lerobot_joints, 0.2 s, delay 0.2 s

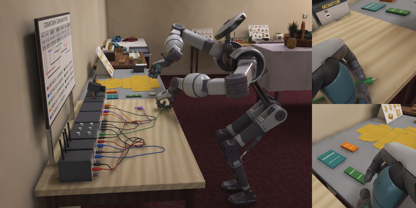R joints 151 39 -113 129 -119 96 -16, 700 -124 153, 46 20 -86, 41 -91 0, 5, tips 24 40 133, 26 77 135, 9 54 93. L joints 122 68 -99 127 67 -41 52, 627 152 4, -13 -31 -94, -93 37 0, 0, tips 25 -43 132, 28 -68 135, 8 -54 86. Torso joints 292. Base. Camera 864 2251 702, -8 -95 -30, -100 8 0
{"right_j1.pos": 151.3, "right_j2.pos": 39.3, "right_j3.pos": -113.2, "right_j4.pos": 129.2, "right_j5.pos": -118.9, "right_j6.pos": 96.3, "right_j7.pos": -15.6, "right_grip.pos": 5, "right_thumb_x.pos": 23.7, "right_thumb_y.pos": 39.6, "right_thumb_z.pos": 133.5, "right_index_x.pos": 26.2, "right_index_y.pos": 77.2, "right_index_z.pos": 135.5, "right_middle_x.pos": 8.9, "right_middle_y.pos": 53.8, "right_middle_z.pos": 92.9, "left_j1.pos": 122.1, "left_j2.pos": 68.2, "left_j3.pos": -99.1, "left_j4.pos": 127.4, "left_j5.pos": 67.4, "left_j6.pos": -41.5, "left_j7.pos": 52.0, "left_grip.pos": 0, "left_thumb_x.pos": 24.5, "left_thumb_y.pos": -43.3, "left_thumb_z.pos": 132.3, "left_index_x.pos": 27.6, "left_index_y.pos": -67.8, "left_index_z.pos": 134.8, "left_middle_x.pos": 8.4, "left_middle_y.pos": -53.8, "left_middle_z.pos": 86.3, "t1.pos": 291.8, "forward.pos": 0.0, "left.pos": 0.0, "turn_left.pos": 0.0}

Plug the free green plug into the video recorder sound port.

{"right_j1.pos": 151.3, "right_j2.pos": 39.3, "right_j3.pos": -113.2, "right_j4.pos": 129.2, "right_j5.pos": -119.0, "right_j6.pos": 96.3, "right_j7.pos": -15.6, "right_grip.pos": 5, "right_thumb_x.pos": 23.6, "right_thumb_y.pos": 40.2, "right_thumb_z.pos": 133.0, "right_index_x.pos": 25.9, "right_index_y.pos": 76.8, "right_index_z.pos": 135.4, "right_middle_x.pos": 8.9, "right_middle_y.pos": 53.9, "right_middle_z.pos": 93.1, "left_j1.pos": 124.4, "left_j2.pos": 68.7, "left_j3.pos": -96.7, "left_j4.pos": 128.1, "left_j5.pos": 71.8, "left_j6.pos": -44.3, "left_j7.pos": 50.6, "left_grip.pos": 0, "left_thumb_x.pos": 25.4, "left_thumb_y.pos": -51.7, "left_thumb_z.pos": 128.5, "left_index_x.pos": 29.5, "left_index_y.pos": -59.6, "left_index_z.pos": 130.3, "left_middle_x.pos": 9.4, "left_middle_y.pos": -53.8, "left_middle_z.pos": 79.9, "t1.pos": 291.9, "forward.pos": -0.1, "left.pos": 0.2, "turn_left.pos": 0.0}
